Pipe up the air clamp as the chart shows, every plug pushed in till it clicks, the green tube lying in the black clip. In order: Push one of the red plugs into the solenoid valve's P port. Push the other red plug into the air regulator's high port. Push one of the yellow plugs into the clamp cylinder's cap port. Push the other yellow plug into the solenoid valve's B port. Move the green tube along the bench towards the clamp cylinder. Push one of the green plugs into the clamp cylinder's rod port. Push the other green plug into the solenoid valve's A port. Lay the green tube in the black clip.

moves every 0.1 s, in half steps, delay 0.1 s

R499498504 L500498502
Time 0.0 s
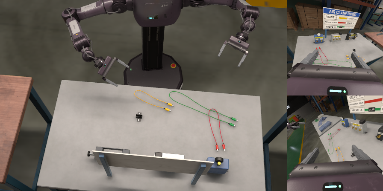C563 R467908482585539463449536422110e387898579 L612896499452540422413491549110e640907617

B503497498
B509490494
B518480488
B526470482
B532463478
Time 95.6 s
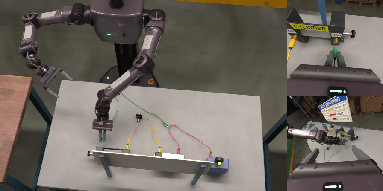C563 R389908462576539448435536433110e329900573 L435974409494574433400500510013e497885489

L501500484
L499498484498500502500
L499500482
L499500470496500502500
L500500460494500502500e476538509
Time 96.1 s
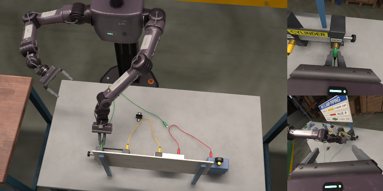C563 R389908463576539448435536433110e329900573 L434974405494574433400500510013e494887490

L499500464
L501500466
hold
hold
L501500478494500502500
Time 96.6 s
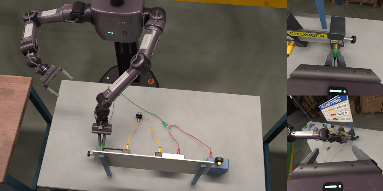C563 R389907464576539448435536433110e329899573 L434974404494574433400500509013e492891491

L502500490496500502500
L502500498498500502500
L502500504498500502521
L502498504
L502498504
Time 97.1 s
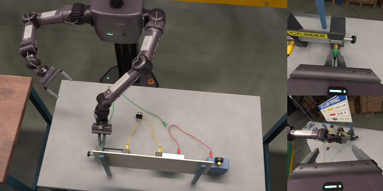C563 R389908462576539448435537433110e329899573 L434974404494573432400500509013e494889489

hold
hold
hold
L504496506
L505480514
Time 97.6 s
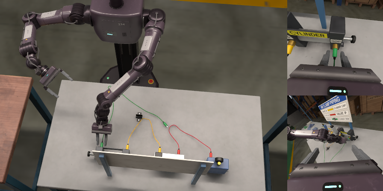C563 R389908463576539448435536433110e329900573 L434974404494573432400500509034e495889489

L507462522
L521446531502500500500
L541442532
L565460519502500500500
L588486504504500500500
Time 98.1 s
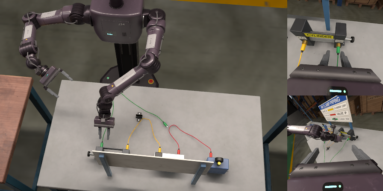C563 R389908463576539448436536433110e329900573 L440963411493574433400500509034e505880487

L596500494
L594504490504500498500
L588504492504500498500e556488506
L578500493
L560500496502500500500
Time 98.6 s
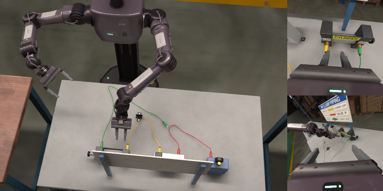C563 R389908462576539448435536433110e329900573 L465963408494576435400500509034e525875488

L542502500
L522500501
hold
L502498500
hold
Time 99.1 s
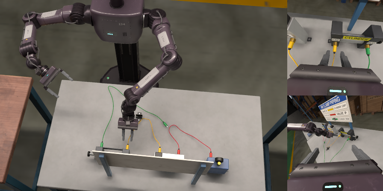C563 R389908463576539448435536433110e329900574 L472963408494576436400500509034e532874489

L502500500
L502514490
L501528480
L499536474
L499536474
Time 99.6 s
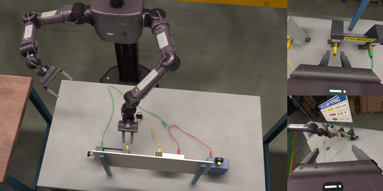C563 R389908463576539448435536433110e329900574 L472969403494577436400500509034e529878488

L501532484
L502524492
L502510498
hold
hold
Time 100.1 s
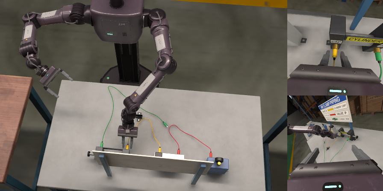C563 R389908463576539448435536433110e329900574 L472974400494577436400500509034e526882488

L502498502500500500466
hold
hold
hold
hold
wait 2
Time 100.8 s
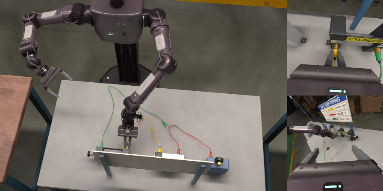C563 R389908463576539448435536433110e329900574 L472974400494577436400500509013e526882487

hold
L504498506
L504498510
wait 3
L502498502
L502498494498500500500
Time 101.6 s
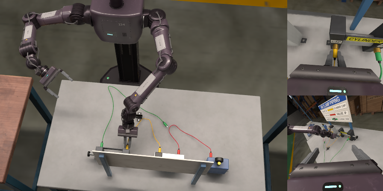C563 R389908462576539448435536433110e329900574 L472974400494576436400500509013e526882488

L501500480
L499500468496500502500
L501500466
L501500466494498502500
hold
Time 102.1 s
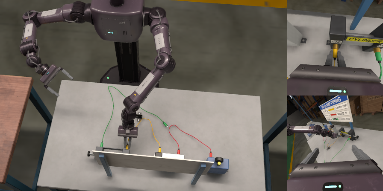C563 R389907465576539448436536433110e329899573 L472974400494577436400500510013e524884488

hold
L503500484496500502500
L504498500498500502500
L504498510
L503498516
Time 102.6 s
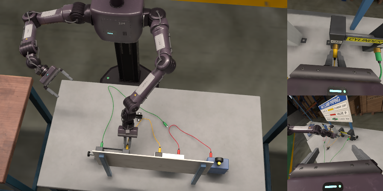C563 R389908463576539448435536433110e329899573 L472974400494577436400500509013e525883487

hold
Le494498498
hold
hold
L503498526
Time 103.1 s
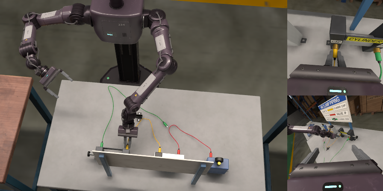C563 R389908462576539448435536433110e329900574 L472974400494576435400499509013e527881487

L505498536
L506498546
L506498552
L506496546
L505496520
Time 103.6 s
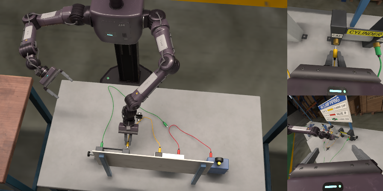C563 R389908462576539448435536433110e330900574 L472975407494576436400500509013e531880488

L502504506
hold
hold
hold
hold
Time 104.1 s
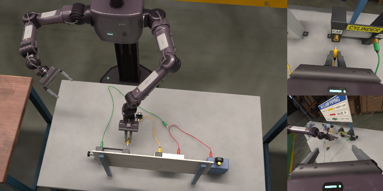C563 R389908462576539448435537433110e329899573 L472975409494577436400500509013e531880489

hold
L504498502
hold
hold
hold
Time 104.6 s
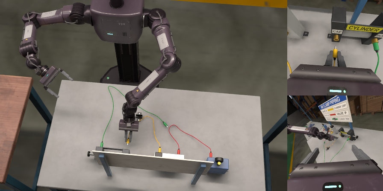C563 R389908463576539448435536433110e329899574 L473974409494576436400500509013e532880489

L502496502
hold
L502496498502500500500
L500496490506500498500
L499494482506500498500
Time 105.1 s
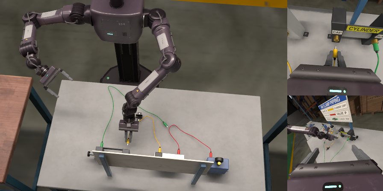C563 R389908463576539448435536433110e329900574 L473974409494577437400500509013e531880489

L499496476
L499498478
L501498482
L503498484
L501500484
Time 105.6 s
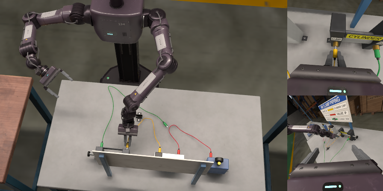C563 R389908463576539448435536433110e329900574 L472974403494579439400500509013e527881488

L499498474496498502500
L500496460492498502500
L500496458492500502500
L500496460
hold
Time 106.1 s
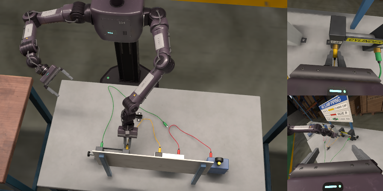C563 R389908464576539448436536433110e329899573 L472974400494580440400500510013e523883487

hold
L503496488494498502500
L504496506496498502500
L504496510
L502496510
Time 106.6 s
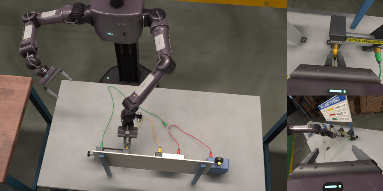C563 R389909462576539448435537433110e329899573 L471974400495579439400500509013e524882487

hold
hold
L502496508500502500521
Le492496498
L504496510500500500500
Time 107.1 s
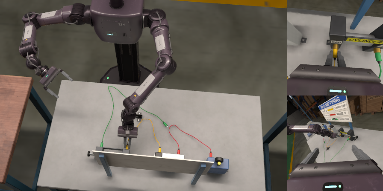C563 R389908462576539448435536433110e329900574 L472974400494579439400500509013e526882487

hold
hold
hold
L502498502
L503480514498494500500
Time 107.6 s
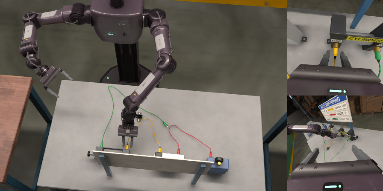C563 R389908463576539448435536433110e329900573 L472974401494579439400500509034e525881488

L509460528498486500500
L526452547498478500500
L548454560498472500500
L570476561498470500500
L584500557498470500500
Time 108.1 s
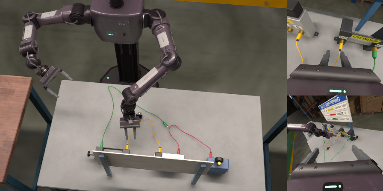C563 R389908463576539448436536433110e329900573 L479964412506578437400500491034e532875489

L588514558498472500500e543500514
L590514558498472498500
L590514558498472498500
L588520560498472500500
L586524558498472500500
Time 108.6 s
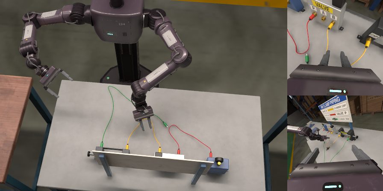C563 R389908463576539448435536433110e329900573 L503967428523576439406500465034e546875494

L584528555500472498500
L580530553500474498500e525514515
L570530549498476498500e519514513
Re498496498 L554524538498482498500e516512509
L537518526500488500500e510510504
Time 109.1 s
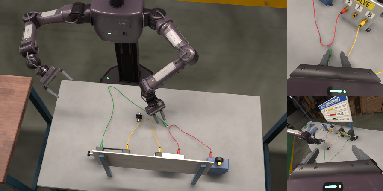C563 R389908462576539448435536433110e329899574 L524975442538575446418500443034e555879499

L519510513500494500500e504506500
Le498500498
hold
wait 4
L500500502
hold
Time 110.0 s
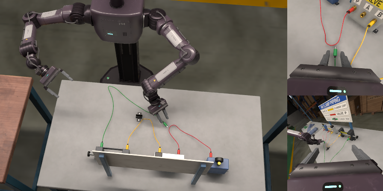C563 R389908463576539448435536433110e329899574 L527977444540575447420500440034e557880500

hold
hold
L506512496
L508526490
L508530490500498500500
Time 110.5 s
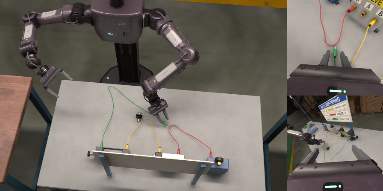C563 R389908463576539448435536433110e329899574 L527979443540575447420500440034e557881500

L506528492
L504524496
L502518498e500516498
L504510500
hold
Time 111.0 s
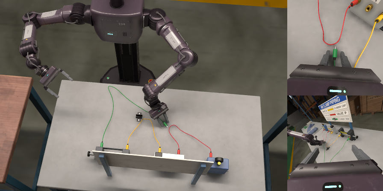C563 R389908463576539448435536433110e329899574 L528986441540575447421500439034e555885499

hold
L502502502500500500466
hold
hold
hold
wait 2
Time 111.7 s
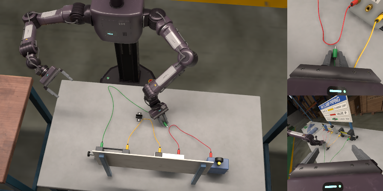C563 R389908463576539448435536433110e329899573 L528986441540575447420500439015e555885499

hold
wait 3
L505480514
L513456529
L528436543
L546430552500498500500
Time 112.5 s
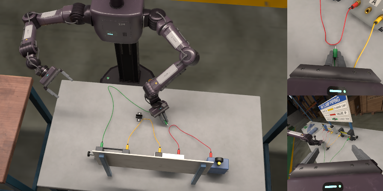C563 R389908462576539448435536433110e329899573 L529982444540575447420500440013e559883501

L570448549
L590472542500502500500
L601486536e591514626
L603490534e576528641
L605492534500502500500
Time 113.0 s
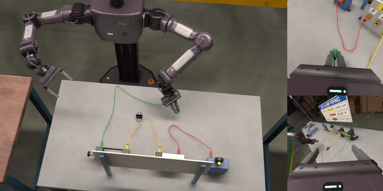C563 R389908463576539448436536433110e329899573 L549970456540575447420500440013e580880525

L605490534500504500500
L603488530498506500500
L595488522498510498500
L558488490500520498500
L510488456500532500500
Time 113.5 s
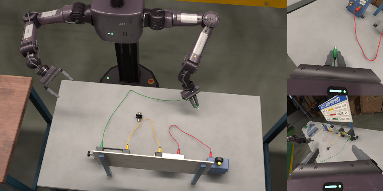C563 R389908463576539448435536433110e329899573 L577968464537575445418500443013e589885564

L463490434500534500500
L431492425500532500500
L417494425500532500500
L417494429500532500500
L419494429500530500500
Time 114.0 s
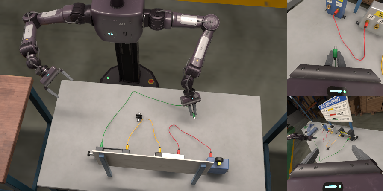C563 R389908462576539448435536433110e329899573 L567966446519575437404500471013e589884553

L419494427500530500500e478488409
L423500427500528500500e470486411
L429506425498524500500e466490411
L441516434500520500500
L451518438500516500500
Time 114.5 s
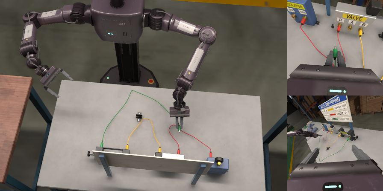C563 R389908463576539448435536433110e329899573 L546966425502575434400500498013e582881529

L460522440498512502500
L466526443498510502500
L474524453500508500500
L481518467500506500500
L491508484
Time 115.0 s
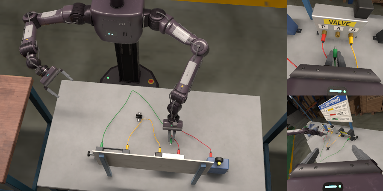C563 R389908463576539448435536433110e329899574 L535973408494575434400500510013e571884513

hold
hold
hold
hold
L501498486
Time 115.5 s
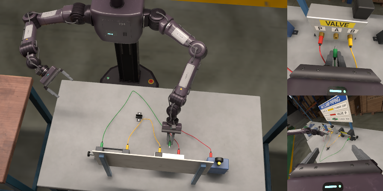C563 R389908463576539448435536433110e329900574 L534974406493575434401500511013e570884511

L499496470
L497496468
L497496474
L499498480
L501498484
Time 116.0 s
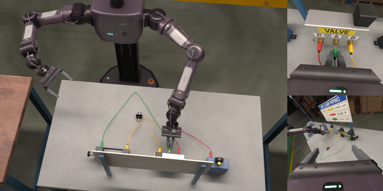C563 R389908462576539448435536433110e329899574 L533974399492575434401499511013e565885506

L499500486498500500500
L499500480
L497500468496500500500
L498500458494500500500
L500500460
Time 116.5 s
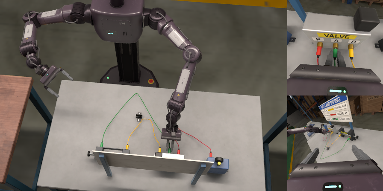C563 R389908464576539448436536433110e329899573 L533974395493575434401500511013e561887503

L499500468
hold
hold
L501500480
L502500490496498500500e502494502
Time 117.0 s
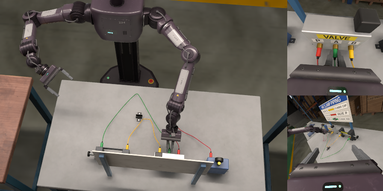C563 R389908464576539448436536433110e329899573 L533974395493575435401500511013e560887502

L500498498498500500500e502494500
L500498504500500502521e502498500
L500498504
hold
hold
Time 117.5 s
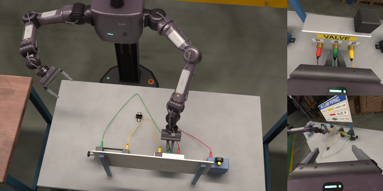C563 R389908462576539448435536433110e329899573 L533974395493575434401500510013e562886503

hold
hold
hold
hold
hold
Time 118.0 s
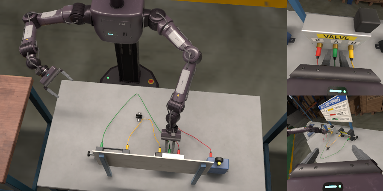C563 R389908462576539448435536433110e329900574 L532974395493575434401500511033e562886503

hold
L502496504
L501480514
L503462526
L504440540
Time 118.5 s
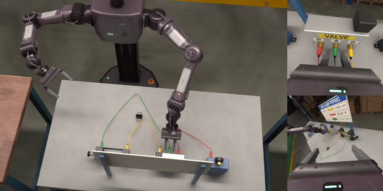C563 R389908462576539448435536433110e329900574 L533971397493575434401500511034e563885505

L506428550
L508422554
L508422554
L506426550
L506434546
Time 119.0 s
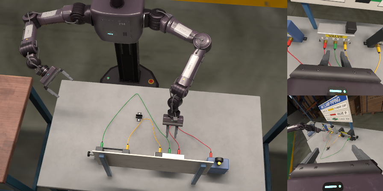C563 R389908463576539448435536433110e329900574 L534951410493575434401500510034e575877518

L504450538e517482531
L503466526e507486514
L502482512
L500494504
hold
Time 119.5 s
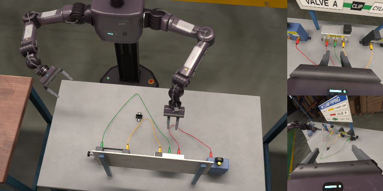C563 R389908463576539448435536433110e329899573 L535942417493575434401500511034e580874526

hold
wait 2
R504500504502500498500
R510502502504502494500 L502498502
R514502501506504492500e504518490
R520504501510502488500e505520484
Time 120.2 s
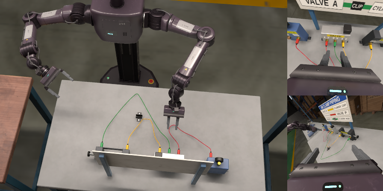C563 R390908462576538448436539434110e329900573 L535942417493575434401500511034e580874526

R528504501513502487500e507522482
R534506499515504485500e509526478
R544506500517502485500e509524474
R554504498519500483500e511528466
R564500499521500481500
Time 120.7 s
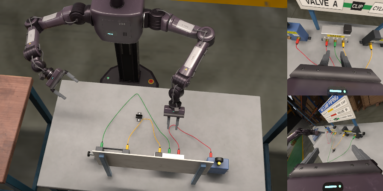C563 R399910461580535451440555442110e332907568 L535942417493575434401500511034e580874526

R574498501523498481500
R584494503525496481500
R596492506527492483500e527526437
R608488512527490487500e529518431
R615486519526488489500e533514425
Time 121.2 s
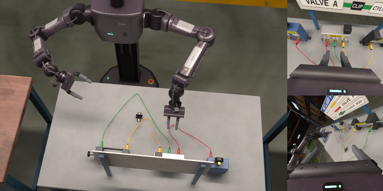C563 R421910461587530461454577456110e337915555 L535942417493575434401500510034e580874526

R621484529528486493500e537508419
R627482539528486497500e541498416
R628484549526484503500e546486414
R626490559526484509500e550474412
R619496569523486515500e556464412
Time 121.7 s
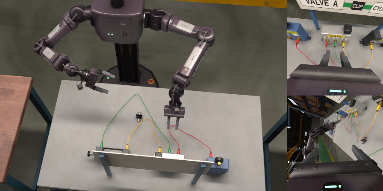C563 R455906469592534482462588472110e348915533 L535942417493575434401500510034e580874526

R611504579521486521500e557454416
R601516582517488527500e561442420
R585528582513492533500e563432429
R567540581509496536500e567424437
R549550574504500538500e562420449
